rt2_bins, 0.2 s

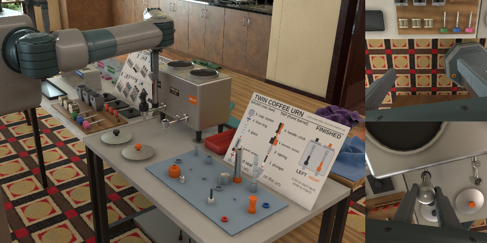R 710 17 262, 0 0 -100, -49 -87 0, 34. L 420 473 431, 0 0 -100, 0 -100 0, 128. Base. Camera -402 -1267 790, 65 64 -41, 71 -71 1

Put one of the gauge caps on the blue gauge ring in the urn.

0 128 128 128 128 128 40 207 128 128 128 128 128 128 0 128 128 128
